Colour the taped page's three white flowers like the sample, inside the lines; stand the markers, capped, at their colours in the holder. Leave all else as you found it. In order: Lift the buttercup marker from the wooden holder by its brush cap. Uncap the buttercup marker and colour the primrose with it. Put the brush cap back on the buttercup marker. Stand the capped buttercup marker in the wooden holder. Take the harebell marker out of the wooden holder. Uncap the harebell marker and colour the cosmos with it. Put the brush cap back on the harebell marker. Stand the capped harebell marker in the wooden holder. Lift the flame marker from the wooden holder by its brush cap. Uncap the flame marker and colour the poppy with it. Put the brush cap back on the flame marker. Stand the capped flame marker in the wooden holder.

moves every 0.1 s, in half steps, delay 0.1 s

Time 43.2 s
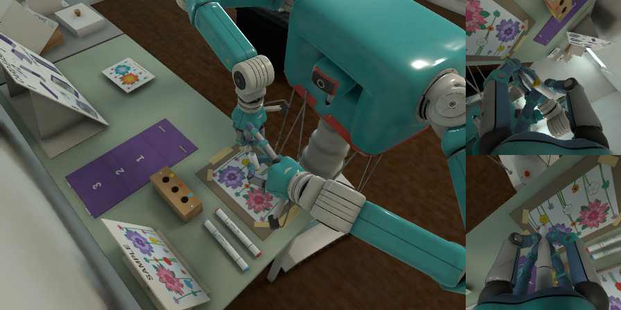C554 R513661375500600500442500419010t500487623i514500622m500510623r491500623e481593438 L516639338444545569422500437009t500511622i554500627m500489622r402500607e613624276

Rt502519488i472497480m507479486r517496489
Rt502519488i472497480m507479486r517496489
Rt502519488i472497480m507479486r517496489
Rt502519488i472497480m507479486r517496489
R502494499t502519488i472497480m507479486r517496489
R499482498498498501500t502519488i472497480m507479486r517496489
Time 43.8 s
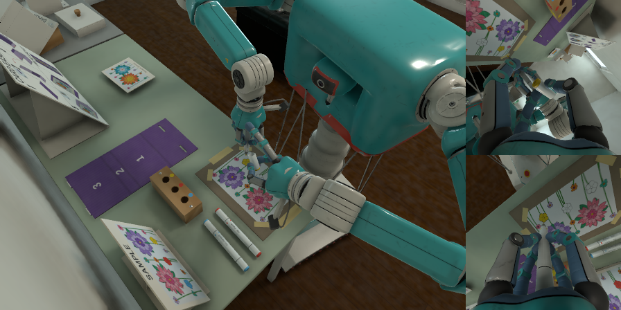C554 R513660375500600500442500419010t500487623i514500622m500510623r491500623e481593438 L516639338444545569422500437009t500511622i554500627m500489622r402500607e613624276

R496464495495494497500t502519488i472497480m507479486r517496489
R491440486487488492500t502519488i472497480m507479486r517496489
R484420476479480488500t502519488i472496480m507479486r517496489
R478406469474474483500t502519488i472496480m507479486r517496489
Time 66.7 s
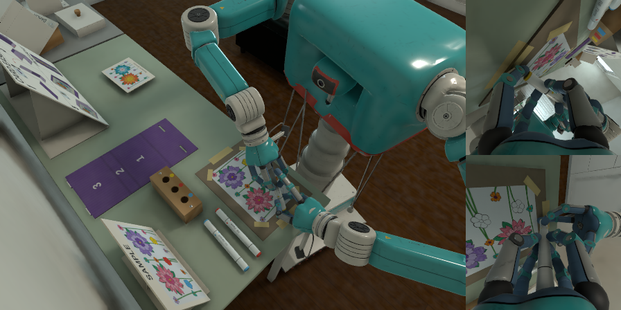C554 R529667343536582456482460410008t500487623i515500623m500509622r492500622e482618433 L536677336445547569422500437009t500511622i538500628m500489622r402500607e634638280

hold
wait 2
R508516493
R508518491
R510520491
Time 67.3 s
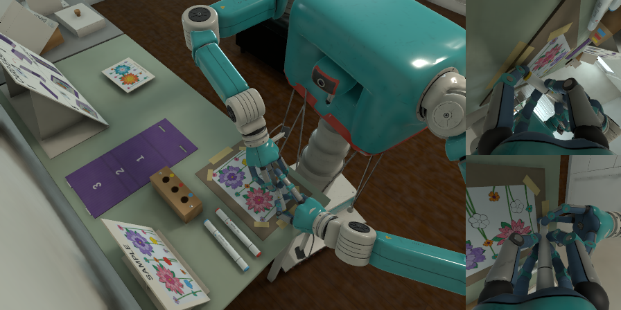C554 R529668343536582456482460410008t500487623i515500623m500509622r492500622e482618433 L536677336445548568422500437009t500511622i538500628m500489622r402500607e634637280

R511522490
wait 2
R511524490
R511526490
R513528489
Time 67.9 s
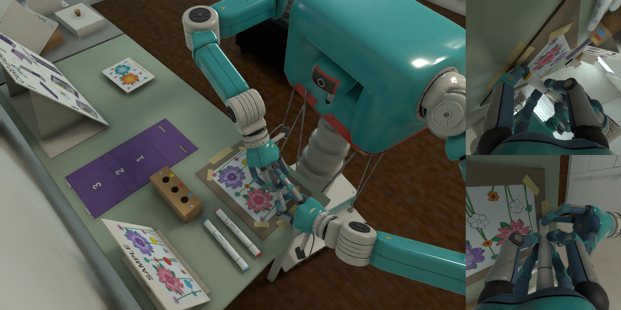C554 R529668343536582456482460410008t500487623i515500623m500509622r492500622e482618432 L536677336445548568422500437009t500511622i538500628m500489622r402500607e634637280

hold
hold
R508520493
R506512498
R503504501
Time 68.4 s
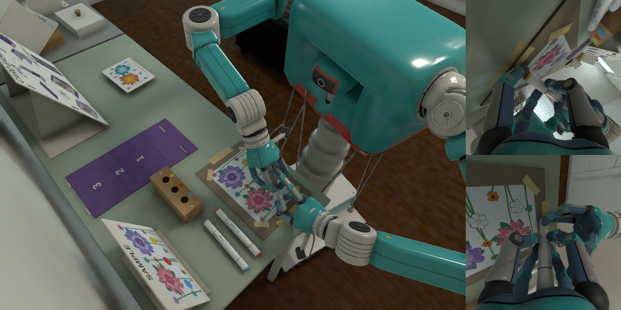C554 R529668343536582456483460410008t500487623i515500623m500509622r492500622e482618432 L536677336445548568422500437009t500511622i538500628m500489622r402500607e634637280

R499496504
R496490508
R495484510
R496484508
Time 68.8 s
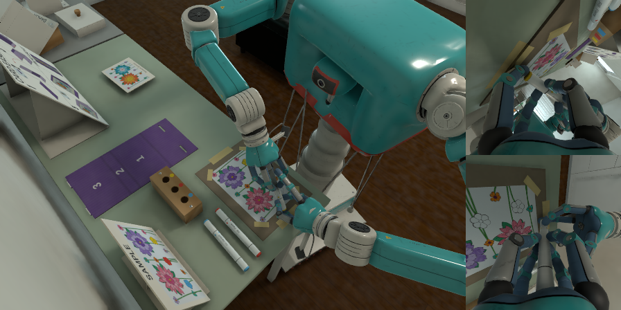C554 R528667344536582456482460410009t500487623i515500623m500509622r492500622e481617434 L536676337445547569422500437009t500511622i538500628m500489622r402500607e633638280

hold
Li489500498
hold
L502502499
R497488499 L499496498
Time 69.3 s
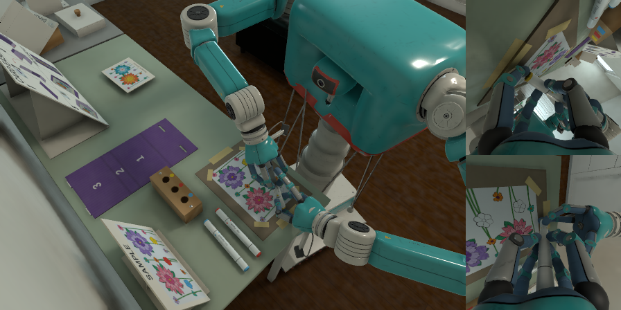C554 R528667344536582456482460410009t500487623i515500623m500509622r492500622e481617434 L535676337445547569422500437008t500511622i537500628m500489622r402500607e633638280

R497482497 L496486499
R492466501 L490468503
R484450503 L483452506
R480442504 L479446507
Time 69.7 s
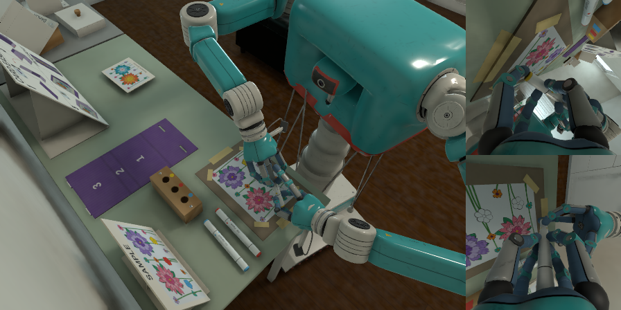C554 R526661344536582456482460410009t500487623i515500623m500509622r492500622e481614435 L533670337444547569422500437008t500511622i538500628m500489622r402500607e631635279

R480442504 L479446507
R481442506 L482446508
R483446506e494470513 L482448508
R486458502 L487462506
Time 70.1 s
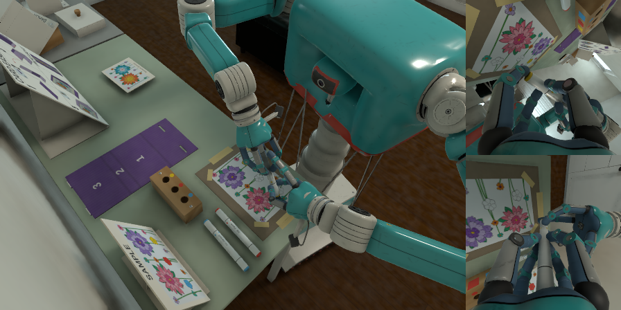C554 R521649345536582456482460410009t500487623i515500623m500509622r492500622e479608437 L529659338444547569422500437008t500511622i538500628m500489622r402500607e626629277

R492472501 L493476504
L497488503
R500492500
hold
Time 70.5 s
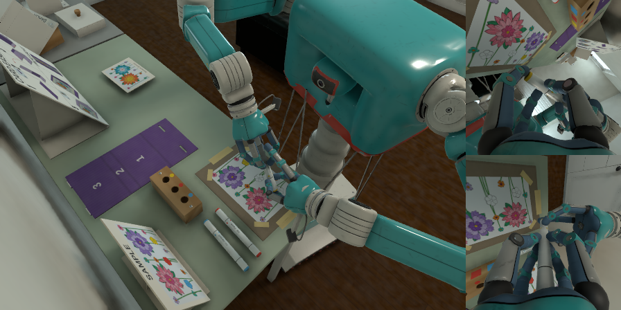C554 R520646345536583456483460410009t500487623i515500623m500509622r492500622e479606437 L527655338444547569422500437008t500511622i538500628m500489622r402500607e625628277

hold
L503500501t500484490i496500500m500523484
Lt500494497i497500500m500509496
L503500501t500501500i499500500m500499500
L502498499t500502500i499500500m500498500
L508494493t500503500m500497500
L517486482t500503500m500496500
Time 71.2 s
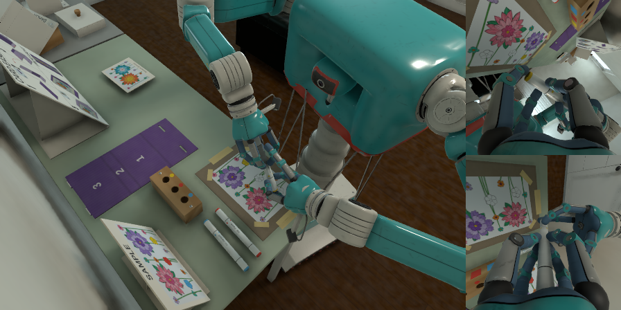C554 R520646345536582456482460410008t500487623i515500623m500509622r492500622e479606437 L528655338444547569422500437014t500514623i539500628m500487622r402500607e626628277

L530472463497500499500t500508500i527500497m500492500r501500501
R499498504 L540460447494500496500i539500493
R490498507503500501500 L533456452483502487500i542500488m500494501
R477496514505502503500 L519456462469502476500i528500489r501500501
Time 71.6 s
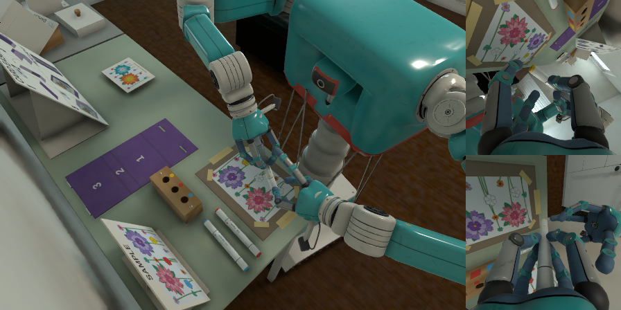C554 R520646346536582456482460410008t500487623i515500623m500509622r492500622e479606438 L534649329446551567422501437028t500521623i566500626m500480622r403500607e633618277

R451494524510504505500 L507458470464502472500i516500491
R429492535514504510500 L503462476463500470500i511500493
R415490542516504512500 L501464479461500471500i509500493
R408490547519506513500 L502466480461500471500i509500493
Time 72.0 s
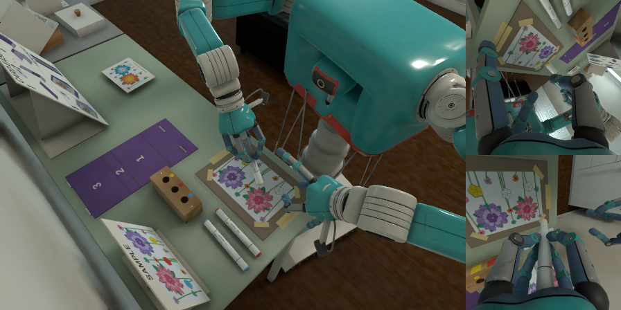C554 R508645351531587462482466408008t500487623i515500623m500509622r492500622e477603443 L536641322460577550422501437031t500522623i589500614m500478623r404500608e625607275

R405490550521506512500e493474523 L502466480460500469500i504500496
R404488548521506512500e495470523 L502466480460500469500
R404488548519506515500 L502464480461502471500i502500498
R406490547519506515500 L502466480463502470500
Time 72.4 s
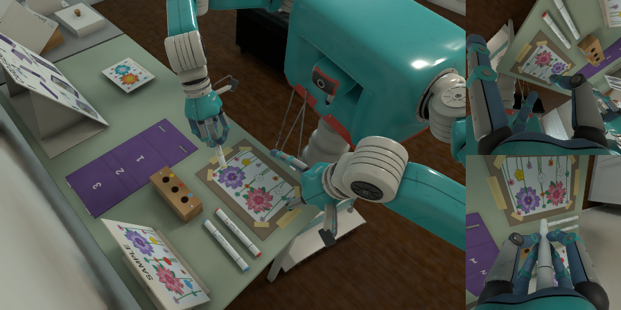C554 R486643362521594474480478404008t500487623i515500623m500509622r492500622e475598448 L537635317480595525422501437031t500522623i594500610m500478623r404500608e610601276

R406490547519506513500 L503470482467500475500
R406490547519508513500 L501476485472500480500
R407488549518508515500 L503482491481500485500
R408488547518506515500 L503488495488500489500e480480509
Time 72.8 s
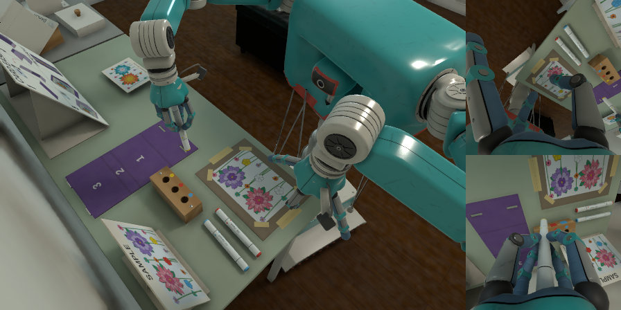C554 R465642372510599487477490403008t500487623i515500623m500509622r492500622e475595450 L538629313498600504422501437031t500522623i596500609m500478623r404500608e599597278

R419490541517506513500 L501492497494500496500
R435492534514504510500 L502496499
R455494523509502508500
R473494515506502506500
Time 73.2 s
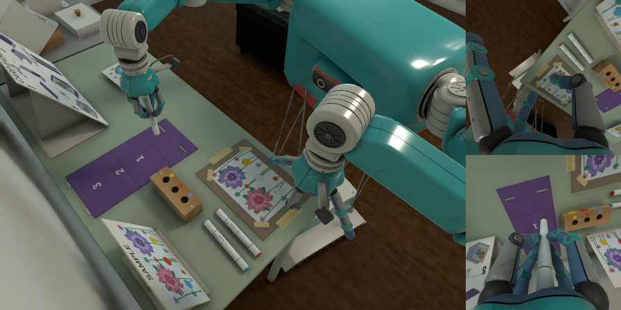C554 R448640381502600498474498403008t500487623i515500623m500509622r492500622e476594448 L538628312501600500422501437031t500522623i596500609m500478623r404500608e598595279

R488496508
hold
hold
hold
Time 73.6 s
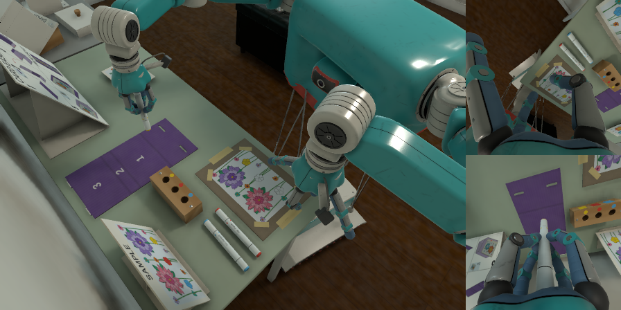C554 R445640382500600500473500404008t500487623i515500623m500509622r492500622e476594447 L538628312501600500422501437031t500522623i596500609m500478623r404500608e598595279

hold
hold
R504496499
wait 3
B500500501
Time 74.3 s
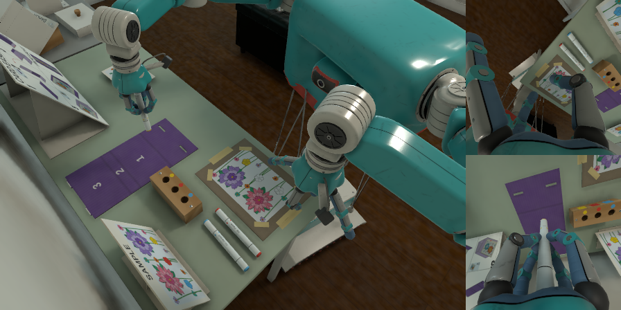C554 R446640382500600500473500404008t500487623i515500623m500509622r492500622e476594447 L538628312501600500422501437031t500522623i596500609m500478623r404500608e598595279

B500500510
B500500526
L504496501 B500500544
R504496499 B500502555
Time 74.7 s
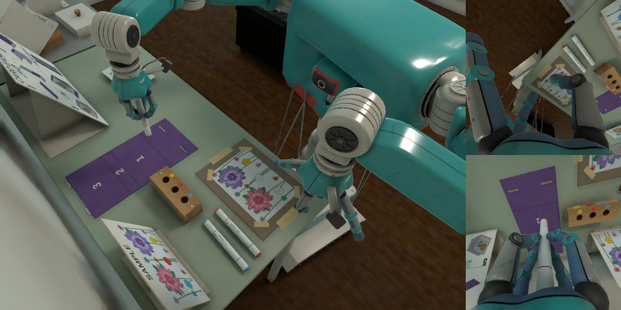C554 R448640372500600500480500402008t500487623i515500623m500509622r492500622e474594439 L545628309501600500427501432031t500522623i596500609m500478623r404500608e608595280

R501498497 L502498499 B500504559
B500506557
L502498499 B500508547
B500510529
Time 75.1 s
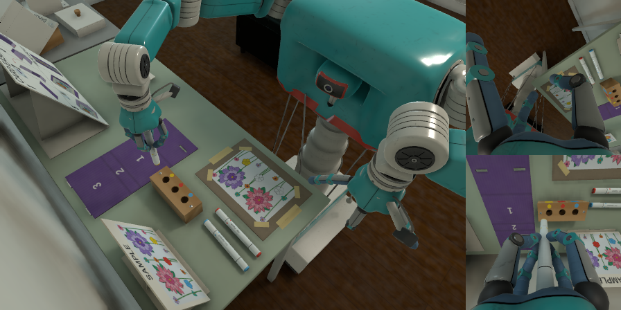C554 R458640348500600500498500400008t500487623i515500623m500509622r492500622e472594420 L565628303501600500440501420031t500522623i596500609m500478623r404500608e630595286

L499498503 B500512512
R499496504 L497496503
L501496504
hold
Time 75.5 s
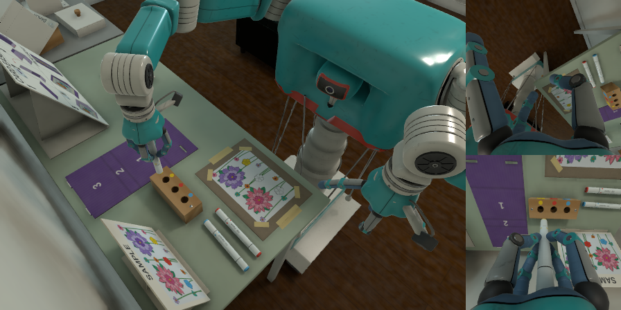C554 R458640347500600500499500400008t500487623i515500623m500509622r492500622e471594418 L565628303501600500441501419031t500522623i596500609m500478623r404500608e632595287

hold
hold
hold
R505506503 B500500500
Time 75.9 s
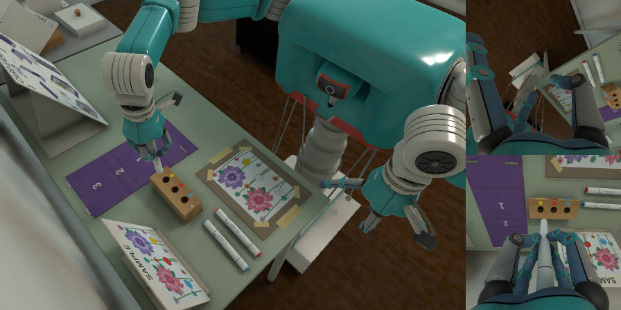C554 R458640347500600500499500400008t500487623i515500623m500509622r492500622e471594418 L565628304501600500441501419031t500522623i596500609m500478623r404500608e632595287

R507518502
R511536501
R509548501500502500500
R507540502
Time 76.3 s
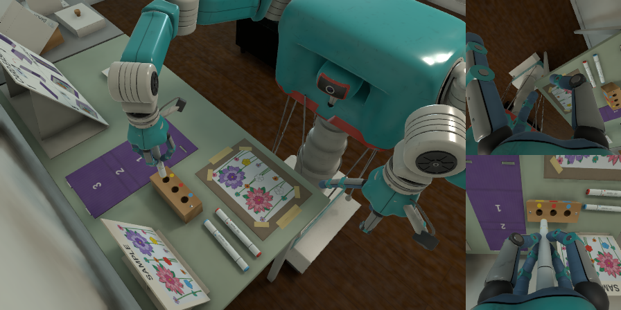C554 R460648347500600500498500400008t500487623i515500623m500509622r492500622e470597419 L565628304501600500441501419031t500522623i596500609m500478623r404500608e632595287

R505522503
R503506501
hold
hold
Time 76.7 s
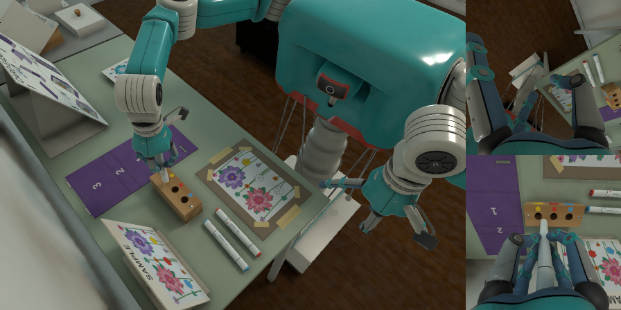C554 R460651347500600500498500400008t500487623i515500623m500509622r492500622e470599419 L565628304501600500441501419031t500522623i596500609m500478623r404500608e632595287

R503498501
hold
R501498504
R500498506
R499500509
